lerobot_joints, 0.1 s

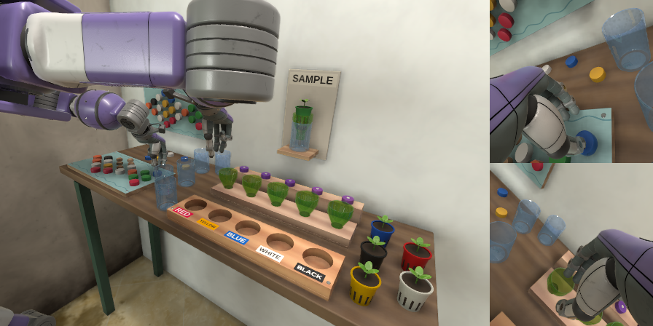R joints 97 95 -79 135 -123 57 -130, 409 -327 967, 0 -1 -100, 100 0 0, 32, tips 15 23 124, 23 71 126, 6 70 125, -10 40 66. L joints 92 8 -91 95 30 -95 101, 494 -67 848, 0 0 -100, -97 -25 0, 31, tips 14 -24 124, 24 -70 125, 6 -70 126, -10 -40 61. Torso joints 430. Base. Camera -195 -610 1189, 89 29 -36, 32 -95 4
{"right_j1.pos": 97.4, "right_j2.pos": 94.8, "right_j3.pos": -79.2, "right_j4.pos": 135.2, "right_j5.pos": -122.5, "right_j6.pos": 57.1, "right_j7.pos": -129.7, "right_grip.pos": 33, "right_thumb_x.pos": 15.4, "right_thumb_y.pos": 23.3, "right_thumb_z.pos": 124.5, "right_index_x.pos": 23.3, "right_index_y.pos": 70.6, "right_index_z.pos": 125.6, "right_middle_x.pos": 6.3, "right_middle_y.pos": 70.4, "right_middle_z.pos": 125.2, "right_ring_x.pos": -10.0, "right_ring_y.pos": 39.9, "right_ring_z.pos": 66.2, "left_j1.pos": 92.5, "left_j2.pos": 8.2, "left_j3.pos": -91.3, "left_j4.pos": 95.2, "left_j5.pos": 30.2, "left_j6.pos": -95.3, "left_j7.pos": 101.4, "left_grip.pos": 33, "left_thumb_x.pos": 14.3, "left_thumb_y.pos": -23.8, "left_thumb_z.pos": 124.1, "left_index_x.pos": 23.9, "left_index_y.pos": -69.7, "left_index_z.pos": 125.0, "left_middle_x.pos": 6.0, "left_middle_y.pos": -70.5, "left_middle_z.pos": 125.6, "left_ring_x.pos": -10.0, "left_ring_y.pos": -40.5, "left_ring_z.pos": 60.8, "t1.pos": 429.8, "forward.pos": 0.0, "left.pos": 0.0, "turn_left.pos": 0.0}

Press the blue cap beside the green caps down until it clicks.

{"right_j1.pos": 97.4, "right_j2.pos": 94.8, "right_j3.pos": -79.2, "right_j4.pos": 135.1, "right_j5.pos": -122.5, "right_j6.pos": 57.1, "right_j7.pos": -129.7, "right_grip.pos": 34, "right_thumb_x.pos": 15.7, "right_thumb_y.pos": 23.1, "right_thumb_z.pos": 124.8, "right_index_x.pos": 23.3, "right_index_y.pos": 70.5, "right_index_z.pos": 125.7, "right_middle_x.pos": 6.3, "right_middle_y.pos": 70.4, "right_middle_z.pos": 125.1, "right_ring_x.pos": -9.9, "right_ring_y.pos": 39.9, "right_ring_z.pos": 65.8, "left_j1.pos": 91.4, "left_j2.pos": 8.1, "left_j3.pos": -91.9, "left_j4.pos": 92.9, "left_j5.pos": 29.0, "left_j6.pos": -93.1, "left_j7.pos": 100.9, "left_grip.pos": 33, "left_thumb_x.pos": 15.3, "left_thumb_y.pos": -23.0, "left_thumb_z.pos": 124.1, "left_index_x.pos": 23.9, "left_index_y.pos": -70.4, "left_index_z.pos": 125.0, "left_middle_x.pos": 6.0, "left_middle_y.pos": -70.6, "left_middle_z.pos": 125.6, "left_ring_x.pos": -10.0, "left_ring_y.pos": -40.5, "left_ring_z.pos": 65.8, "t1.pos": 429.7, "forward.pos": 0.0, "left.pos": -0.1, "turn_left.pos": 0.0}
